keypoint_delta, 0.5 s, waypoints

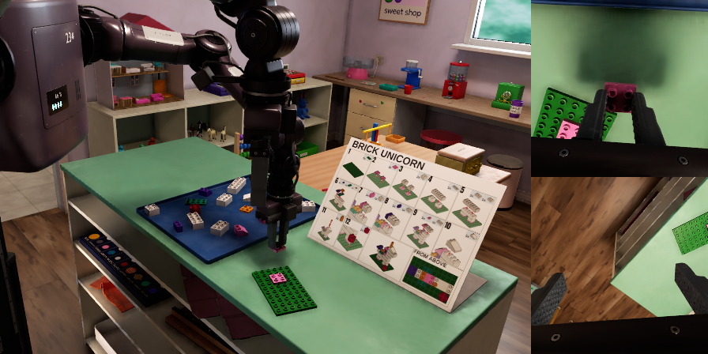R 5 267 629, 0 100 0, 4 0 100, 110. L 57 589 1005, 0 100 0, 77 0 64, 24. Base. Camera 644, 2 38 92, 100 -5 0

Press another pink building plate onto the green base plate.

R500500500 L515515380484500481516500519 B500500500
